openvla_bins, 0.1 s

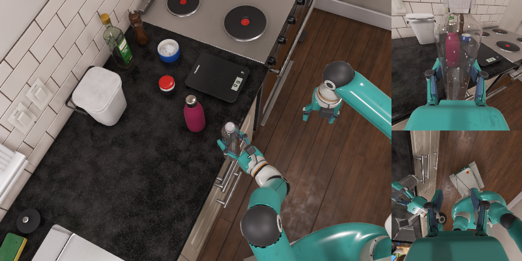R 365 -40 1143, 9 40 91, 98 11 -14, 61. L 110 24 1272, -59 -64 49, 79 -59 18, 57. Camera 1342, -9 -40 -91

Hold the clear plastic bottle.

128 128 128 128 128 128 163 147 128 126 129 130 134 125
